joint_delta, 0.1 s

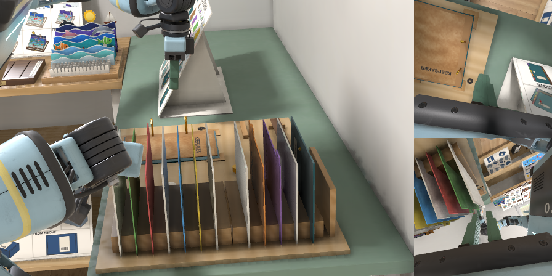R joints 20 73 0 132 127 -60 -54, 325 -207 194, -6 90 -44, -98 4 21, 14. L joints 106 71 -83 112 88 -91 41, 435 379 118, -9 0 -100, 0 100 0, 0. Torso joints 372. Base. Camera 446 -1199 628, 4 92 -38, 100 -6 -5

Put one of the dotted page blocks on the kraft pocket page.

R525519482506442493478500 L500500500500500500500501 B500500500
